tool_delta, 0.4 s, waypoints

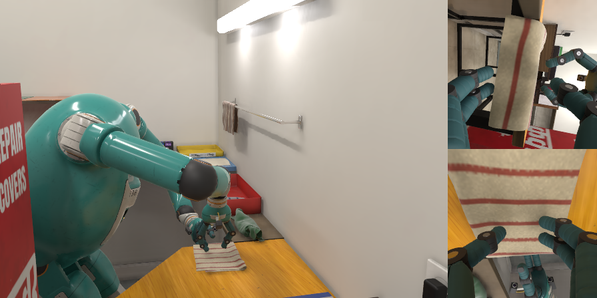R -29 540 1279, -5 98 20, -99 -2 -17, 40, tips 0 -29 146, 12 28 147, -12 28 146. L -45 586 1372, 43 17 -89, 9 -98 -15, 70, tips 0 44 146, 12 -43 147, -12 -43 147. Base. Camera 1276, 0 18 98, 100 0 0

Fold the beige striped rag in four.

R500500500499500500501t500500500i500500500m500500500 L498518500500500500501t500500500i500500500m500500500 B500500500
